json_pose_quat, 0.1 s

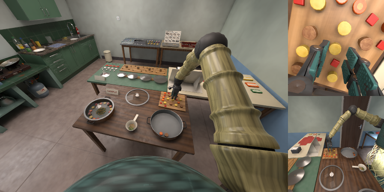R 869 -361 75, -1 0 -100, 98 -21 -1, 39. Camera 133 -4 802, 72 -3 -69, -4 -100 0
{"arm": {"position": [0.869, -0.361, 0.075], "rotation": [0.000, -0.776, -0.630, 0.004], "gripper": 0.039}}

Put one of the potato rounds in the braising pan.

{"arm": {"position": [0.868, -0.360, 0.065]}}
